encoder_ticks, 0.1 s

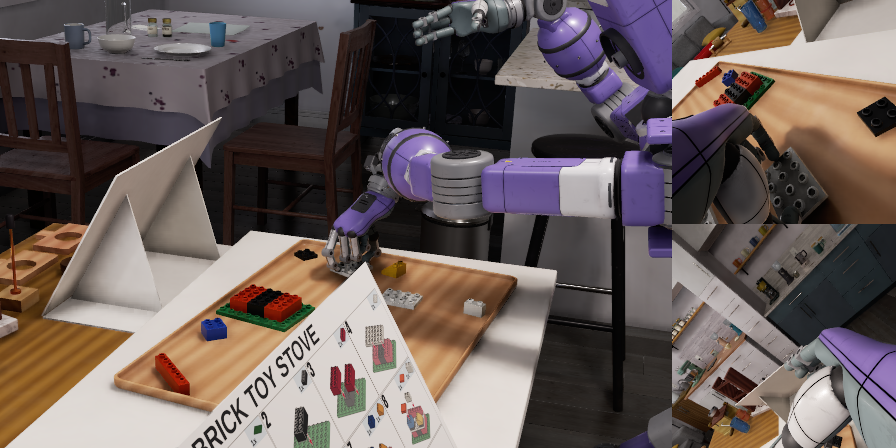R joints 76 71 3 116 -83 62 -91, 497 -248 417, 28 94 -21, 94 -31 -12, 96, tips 15 -12 123, 21 106 124, 4 106 125, -13 107 122. L joints 115 -4 -93 62 53 -105 120, 599 -27 18, -2 0 -100, -54 -84 1, 32, tips 15 -14 110, 15 -80 111, 7 -43 65, -10 -41 57. Torso joints 324. Base. Camera 189 1570 680, 25 -91 -33, -96 -28 3
2916,2860,2082,3364,1107,2755,1016,96,15,-12,123,21,106,124,4,106,125,-13,107,122,3361,2005,995,2750,2656,857,3418,32,15,-14,110,15,-80,111,7,-43,65,-10,-41,57,324,0,0,2048

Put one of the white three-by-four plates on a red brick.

2916,2860,2082,3363,1107,2755,1016,96,15,-12,123,21,106,124,4,106,125,-13,107,122,3374,2007,1006,2758,2661,842,3412,17,16,-25,108,17,-68,108,7,-44,64,-10,-41,57,324,0,0,2048
